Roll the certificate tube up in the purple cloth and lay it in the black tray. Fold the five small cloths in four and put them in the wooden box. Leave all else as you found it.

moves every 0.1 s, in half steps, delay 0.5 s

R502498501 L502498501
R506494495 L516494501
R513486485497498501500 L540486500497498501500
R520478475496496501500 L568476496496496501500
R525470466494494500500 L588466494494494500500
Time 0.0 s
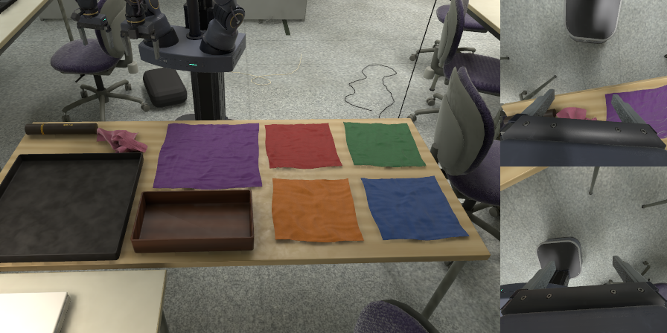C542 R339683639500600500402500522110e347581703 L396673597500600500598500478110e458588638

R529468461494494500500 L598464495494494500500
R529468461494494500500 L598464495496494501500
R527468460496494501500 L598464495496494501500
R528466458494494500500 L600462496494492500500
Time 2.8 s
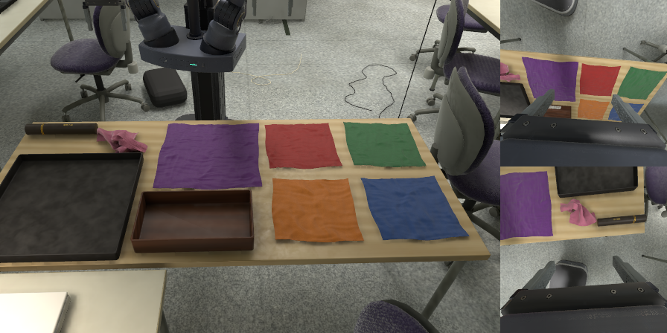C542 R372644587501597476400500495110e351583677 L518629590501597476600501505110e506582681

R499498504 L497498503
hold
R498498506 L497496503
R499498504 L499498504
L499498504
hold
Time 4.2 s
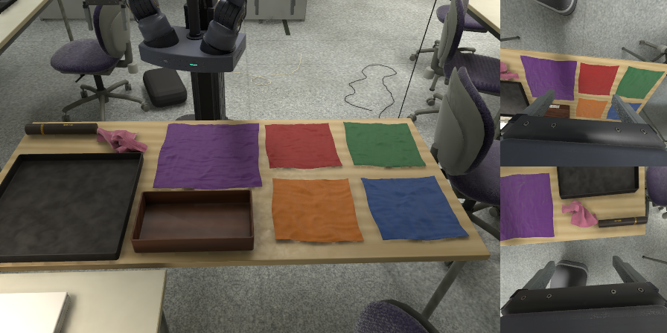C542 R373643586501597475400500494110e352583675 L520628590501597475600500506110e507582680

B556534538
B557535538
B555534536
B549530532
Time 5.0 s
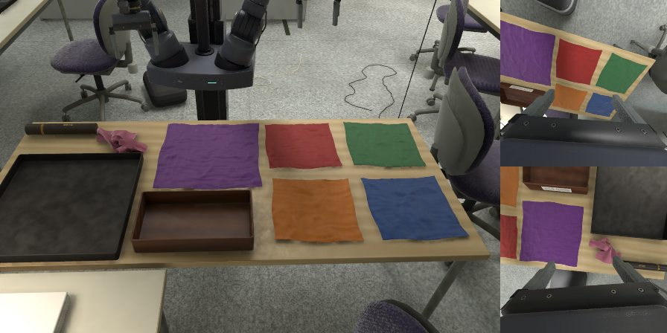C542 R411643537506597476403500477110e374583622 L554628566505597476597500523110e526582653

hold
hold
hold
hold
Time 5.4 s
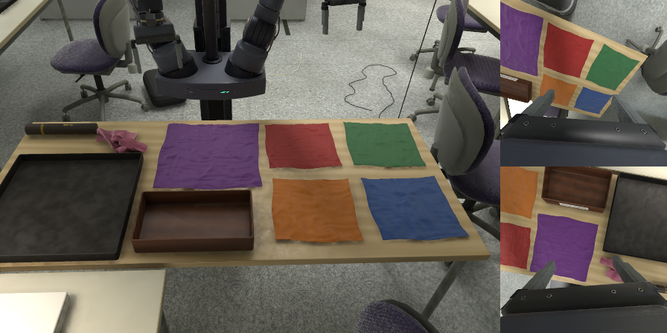C542 R433643516507597477405500469110e388583597 L573628557507597477595501531110e537582642

hold
hold
hold
R481508509500494500500 L489506503501508498500
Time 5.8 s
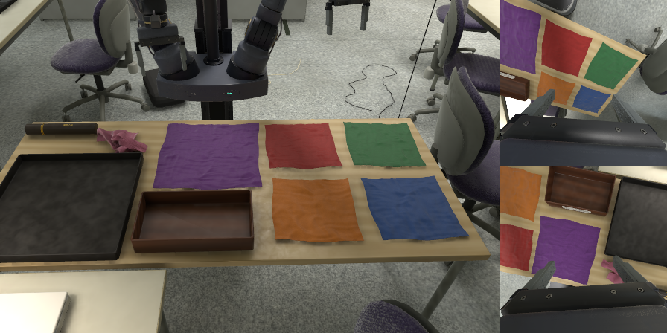C542 R436643512508597477405500467110e391583593 L576628555508597476595500533110e539582640

R462520515501488503497 L480514502503518499495
R441530521501482503500 L470522503503526499500
R432534523503480503500 L465526504503530497491
R425538527503478503495 L461528504503534497500
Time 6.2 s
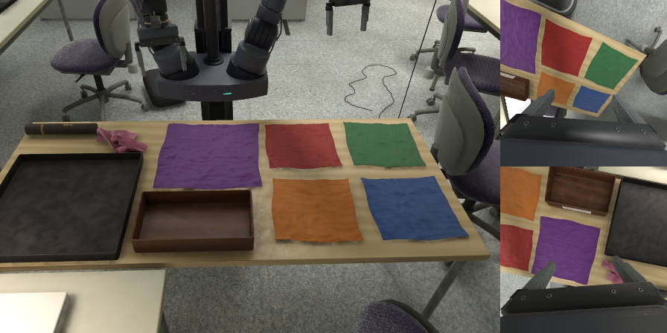C542 R436643512508597477405500467110e391583592 L577628555508597477595500533110e539582639

R426538527503476505496 L461528504505534497497
R426538527503476505500 L461528504505532497500
R425540525503478505500 L463528505503532497497
R425538525503478503500 L465528506503532497500
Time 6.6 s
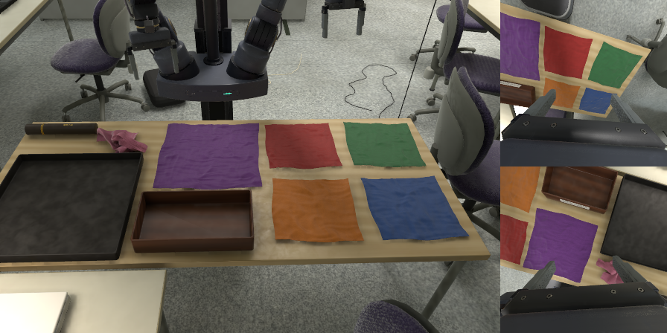C542 R428648515509597479409499458107e388583596 L572632555505597477598499519101e539582640

R426538527503476503496 L463530505505534497496
R426538527503476505500 L463530503505534497500
R427538525503478505500 L463528503505532497497
R425538525503478505500 L463528505503534497500
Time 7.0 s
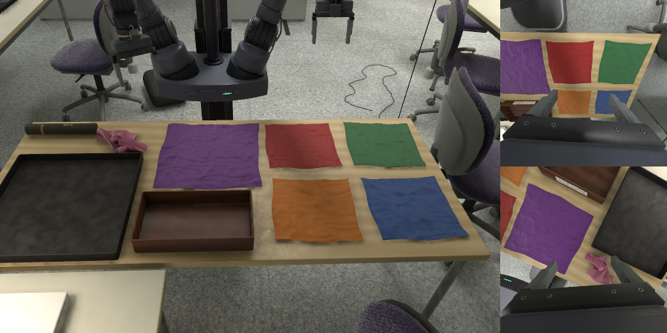C542 R412656520509598482418497443103e383582602 L564638555503598480600496495095e540582642

R425540527503476505496 L463530505503534497497
R426540527503476505500 L463530505503534497500
R426538527503476503500 L465528504505532497496
R427538525503476503500 L465528504505532497500
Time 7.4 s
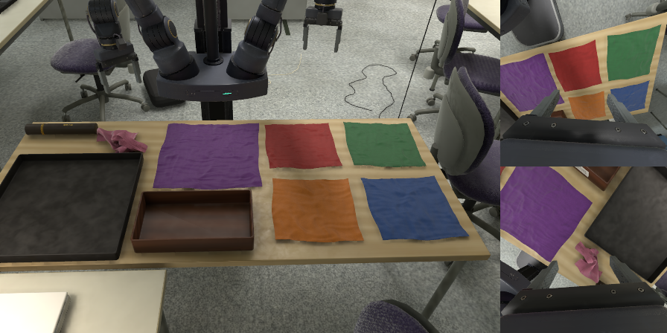C542 R397665525509599486428496430099e380582606 L557645556500598482595495471088e540583643

R425538527503476505496 L463528505504534499497
R427538525503478505500 L465530506504534499500
R427538525501478504500 L465530504503532497497
R425540525503476505500 L465530504503532497500
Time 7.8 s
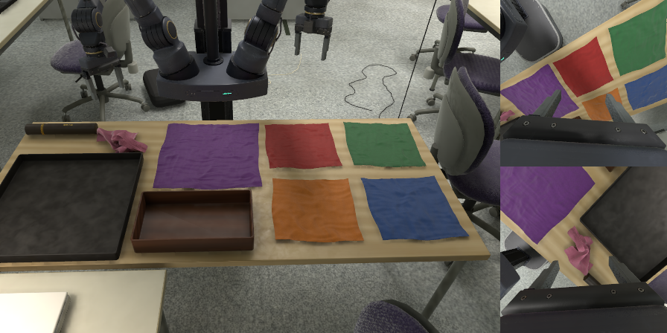C542 R381673530508599489441496419095e378583607 L549651556499599485585493448081e541583642

R425538527503476505496 L465528506503534497496
R429538526503478505500 L465528506505534497500
R427538525501478504500 L465528504505532497497
R427538525503476505500 L465528504503532497500
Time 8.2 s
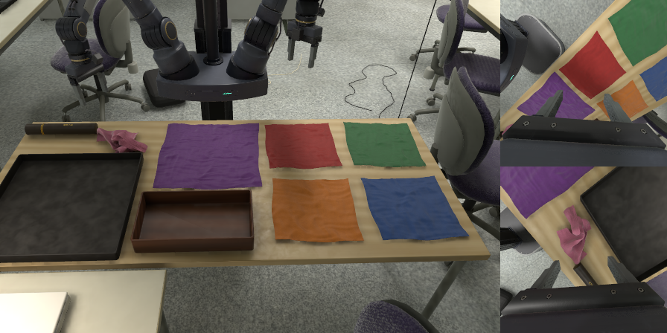C542 R366682535507599493456497410091e376584606 L542658557497599489570495429075e541582640

R425538527503476505496 L465530504503534497497
R427538525503476505500 L465530506505534497500
R429538526503478505500 L467528506505532497496
R427538525503476505500 L465528504503532499500
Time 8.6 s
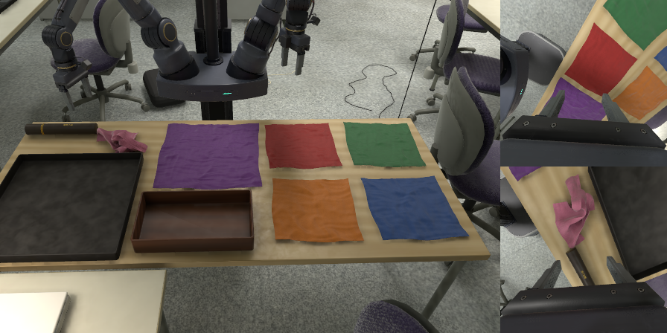C542 R350690540505600495472497404087e372587602 L534664557497600493551496414068e540582636

R429536526501478504497 L467528504503532499500
R443528520501482503500 L475522505503526499500
R460520515501488503500 L482516503503518499500
R481508507501494503500
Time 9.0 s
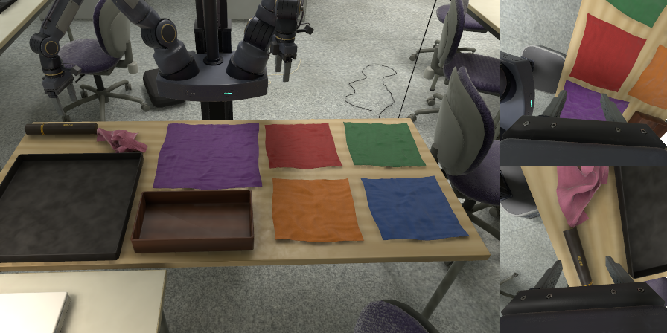C542 R336697544503600498487498401083e367591598 L527670558498600497531497405065e539581631

L499502504500502500500
hold
hold
R501498503 L502500501500500500500
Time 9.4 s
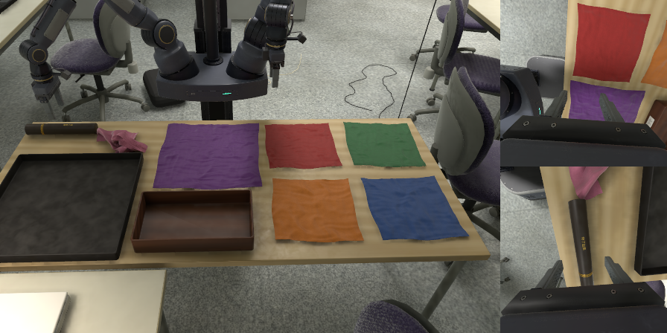C542 R321706549501600500504500400080e360597595 L520676558500600500508500400061e537580626

hold
R503498503
L501498503
hold
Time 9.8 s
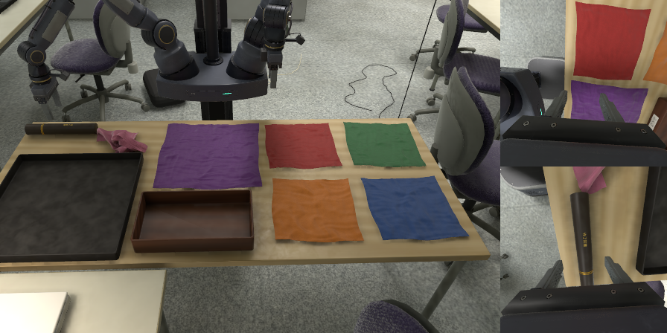C542 R319707549500600500505500400080e359598595 L519676558500600500506500400061e537580625

R502496501
hold
hold
R501512503500500500497
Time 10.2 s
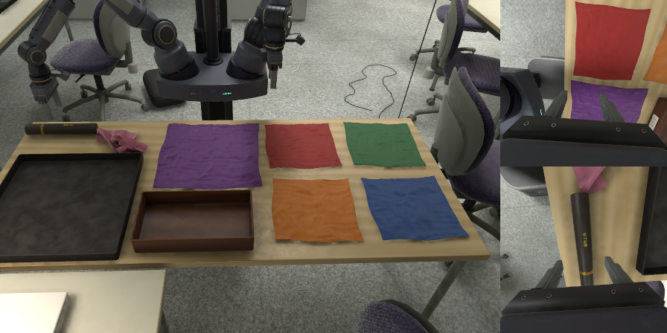C542 R319707549500600500505500400080e359598595 L520676558500600500505500400061e537580625

R501526503
R501542503
R500548500498500499494
R502552501
R502552501500500500497
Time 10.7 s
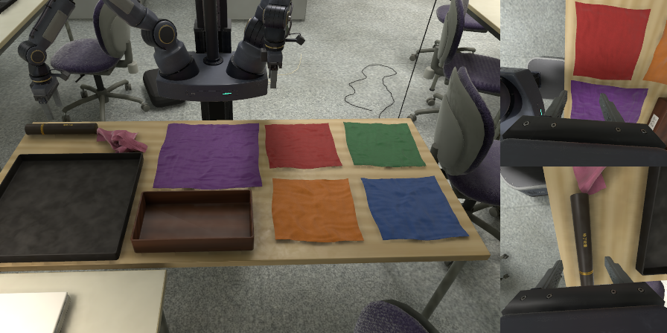C542 R320706549500600500505500400080e359598595 L519676558500600500506500400061e537580625

R501552503
R499550502
R501540503
R502528501
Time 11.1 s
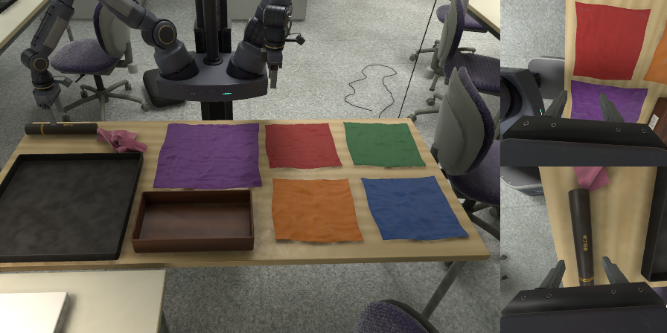C542 R320713549500600501505501400071e356601592 L520676558500600500506500400061e537580625

R502514501
R502502501499500502497
R501498503499500502497
R501498503500500500497
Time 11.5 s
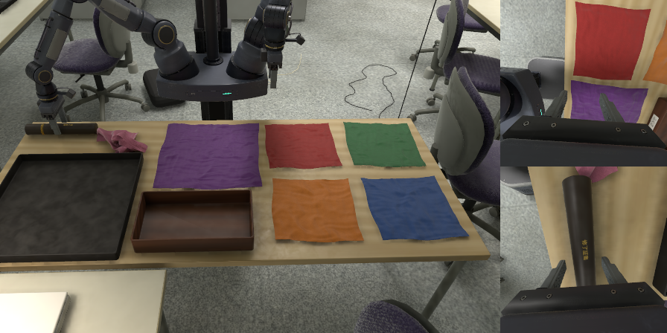C542 R320724549501600501505501400068e352608588 L520676558500600500506500400061e537580625

hold
hold
hold
R502498501498500499496
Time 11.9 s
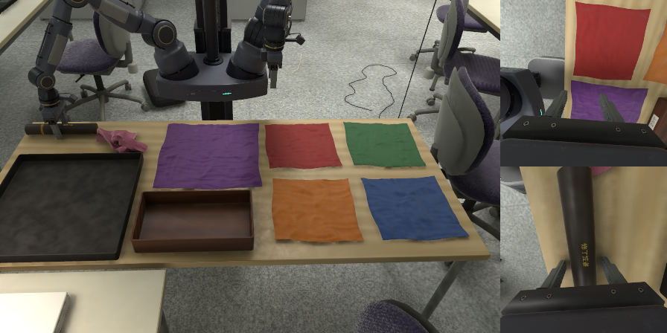C542 R320730549500600500505500400068e351610586 L519676558500600500506500400061e537580625

hold
R500498500500500500496
hold
R501498503500500500496
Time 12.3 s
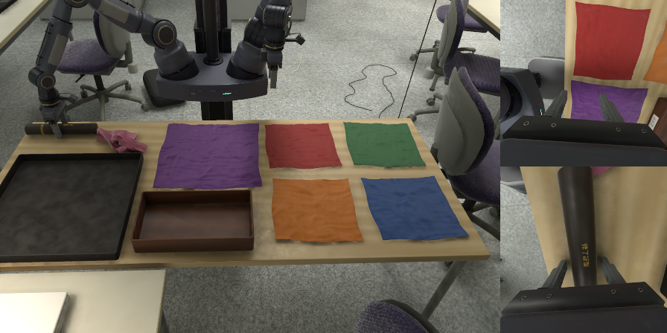C542 R320730549500600501505501400065e351610586 L519676558500600500506500400061e537580625

hold
R501496503499500502496
hold
R502498501500500500496
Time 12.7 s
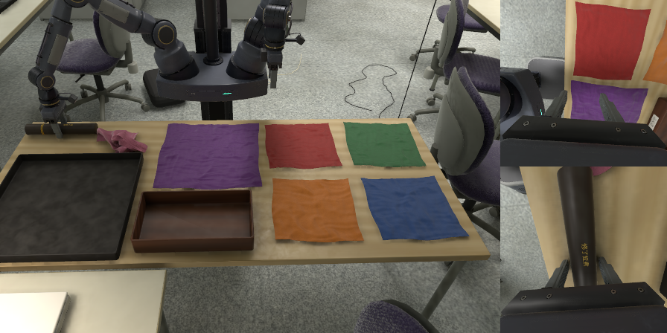C542 R320730549501600500505500400057e351610586 L519676558500600500506500400061e537580625

hold
R502498501500500500496
hold
R499498502500500500496
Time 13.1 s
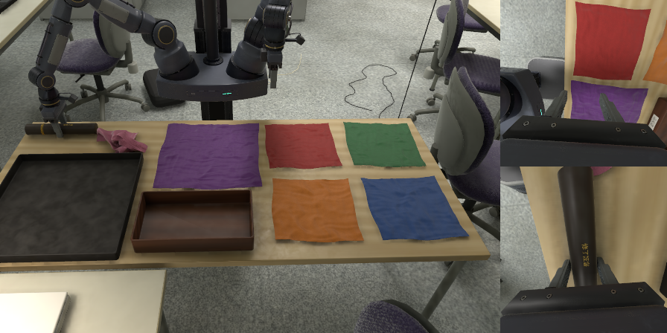C542 R320730549500600500505500400049e351610586 L519676558500600500506500400061e537580625

R499498502
hold
hold
R501476503
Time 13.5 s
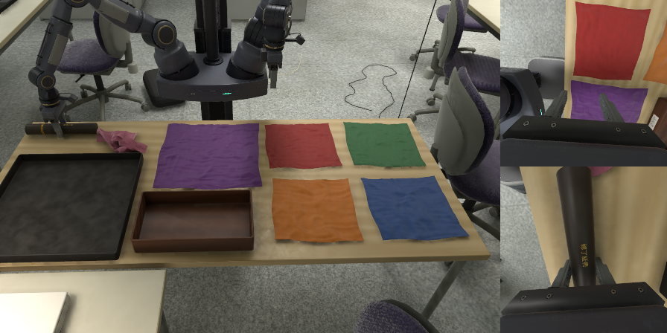C542 R320730549500600500505500400043e351610586 L519676558500600500506500400061e537580625

R501450503
R502428501
R506418500
R520422498
R537438497
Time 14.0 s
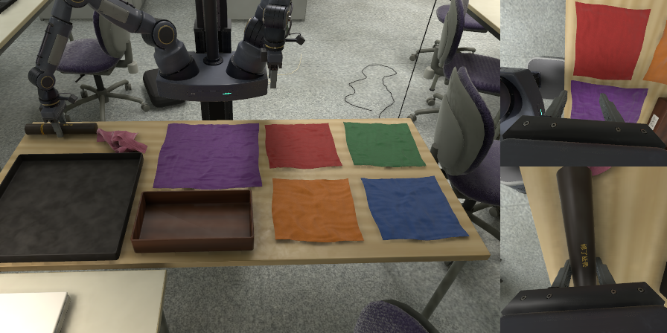C542 R320730549500600500505500400043e351610586 L519676558500600500506500400061e537580625

R559456491
R577472489
R588480488
R590482486
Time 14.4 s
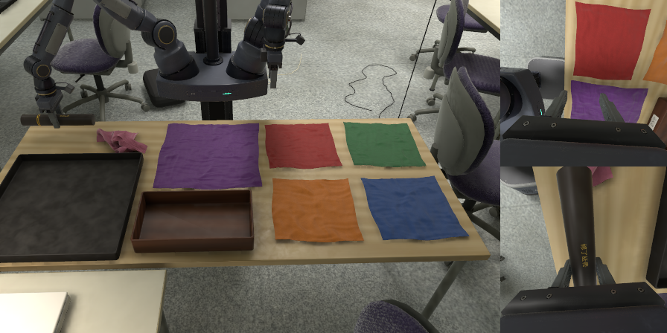C542 R320719549500600500505500400043e356602591 L519676558500600500506500400061e537580625

R590486488
R590488488
R589492490
R593494491
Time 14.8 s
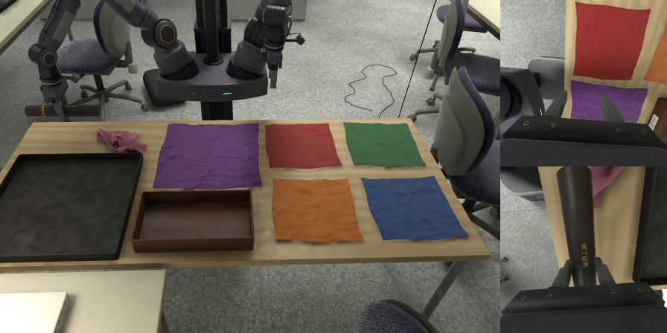C542 R331707547500600500505500400043e363595595 L519676558500600500506500400061e537580625

R592496493
R590498493
R592498493
R592498493
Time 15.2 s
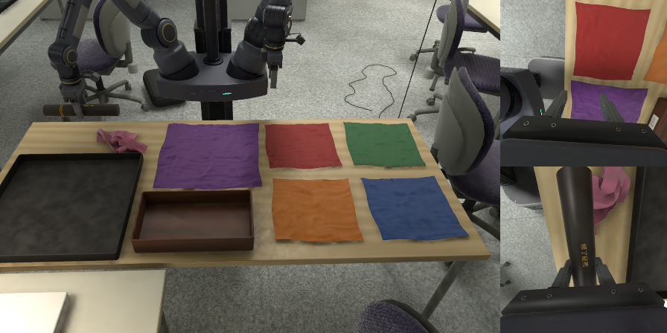C542 R350704544500600500505500400043e369590596 L520676558500600500506500400061e537580625

R590498495
R592498493
R588498494
R592498493
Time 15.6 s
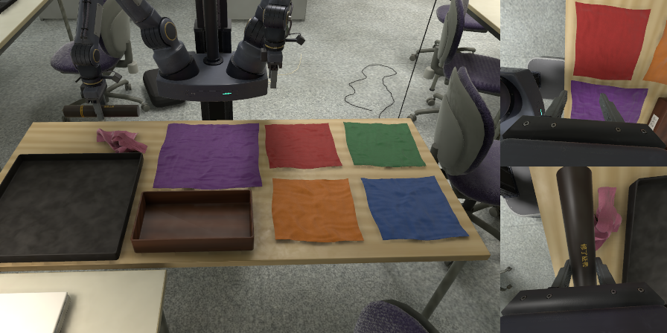C542 R366704543500600500505500400043e373588596 L520676558500600500506500400061e537580625

R590500495
R590500493
R590498493
R590498493
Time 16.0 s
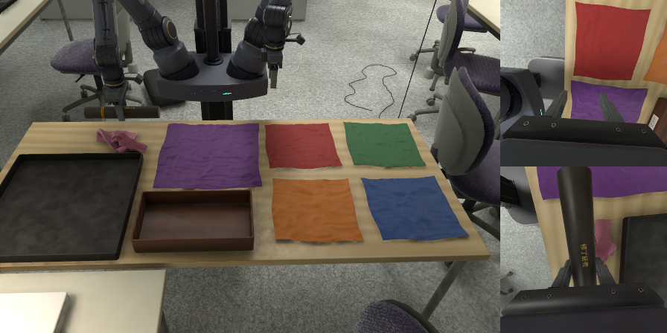C542 R388704541500600500505500400043e378587593 L520676558500600500506500400061e537580625

R590498495
R590498495
R590498493
R592500493
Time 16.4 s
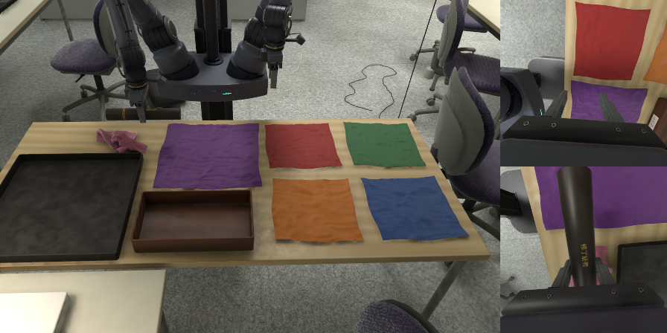C542 R405704539500600500505500400043e384588587 L520676558500600500506500400061e537580625

R590504495
R589510499
R588518500
R585526504
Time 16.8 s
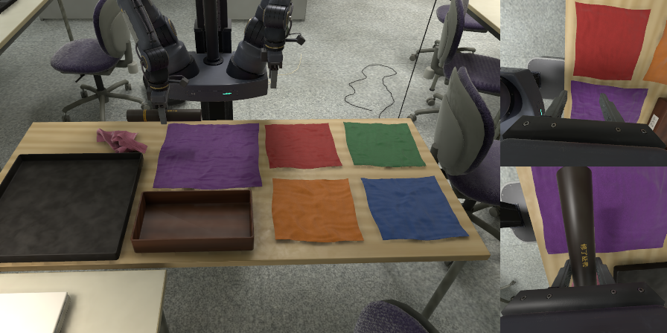C542 R426704538500600500505500400043e392589580 L520676558500600500506500400061e537580625

R576534505
R565542506e567526475
R543556503e559532472
R524568503
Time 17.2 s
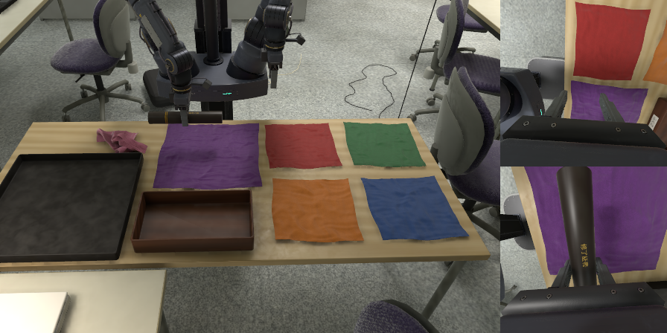C542 R445705536500600501505501400043e403591573 L520676558500600500506500400061e537580625

R508560502
R501544503
R499530502
R497522501
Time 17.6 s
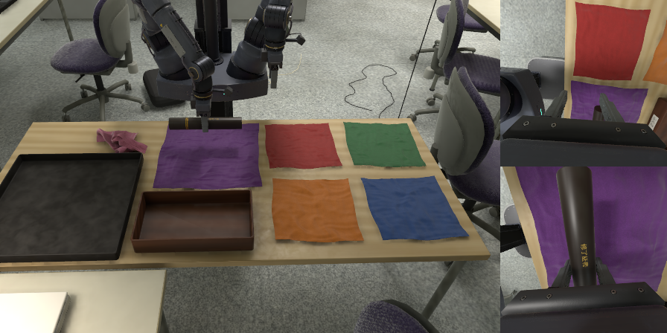C542 R460711537500600501505501400043e417597567 L520676558500600500506500400061e537580625

R497516501
R497512501
hold
R499500502
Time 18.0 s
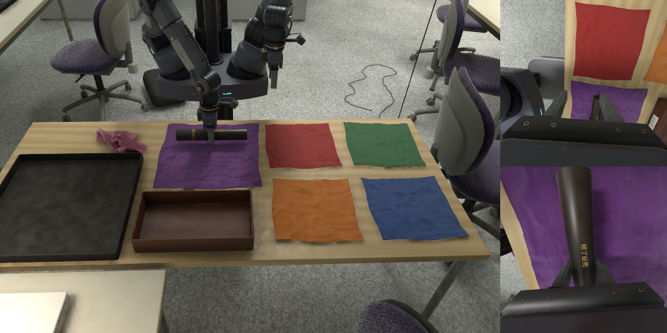C542 R465725537500600501505501400043e425603561 L520676558500600500506500400061e537580625

hold
hold
hold
hold
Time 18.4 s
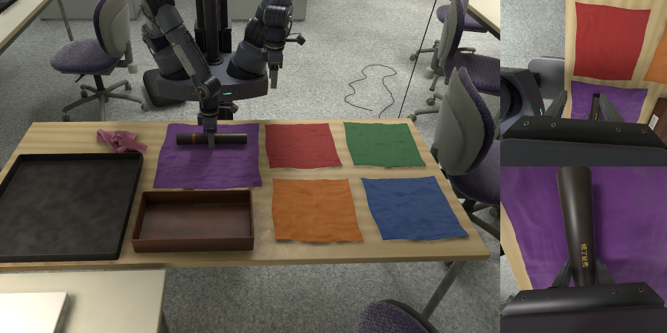C542 R465729537500600500505500400043e427606560 L520676558500600500506500400061e537580625

R497500501
hold
hold
hold
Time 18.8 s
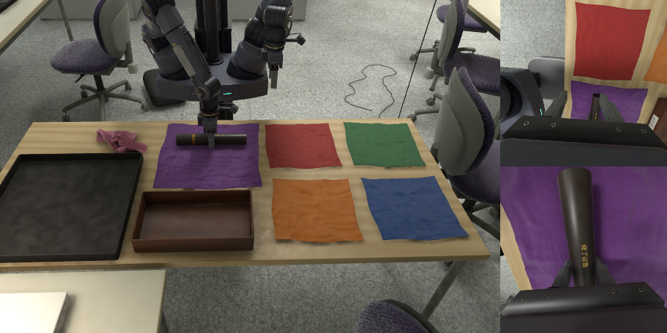C542 R465729537500600500505500400043e427606560 L520676558500600500506500400061e537580625

R497500501500500500515
hold
hold
hold
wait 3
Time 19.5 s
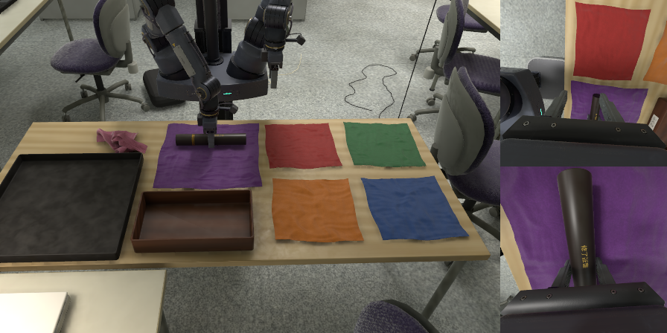C542 R465729537500600500505500400043e427606560 L520676558500600500506500400061e537580625

hold
R499476502 L490512505500500500497
R499452502 L479528508
R495434503 L469540511
R487432507500500500497 L465548512
R470442516 L463554511500500500492
R454458525 L465556512500500500489
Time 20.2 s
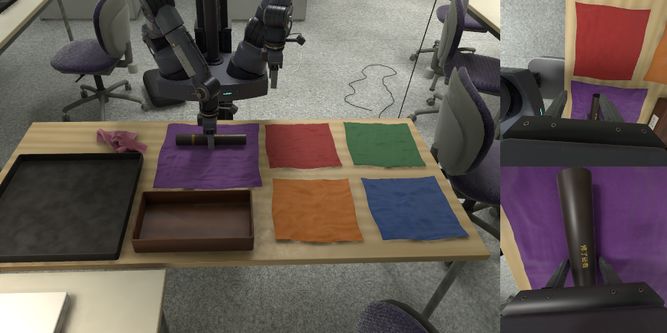C542 R465729537500600501505501400058e427606560 L520677558500600500506500400061e537580625

R435478534 L469558511
R427492538 L472558510498500499497
R420496542500500500490 L475562507
R420498542500500500486 L477560505500500500496e461510437
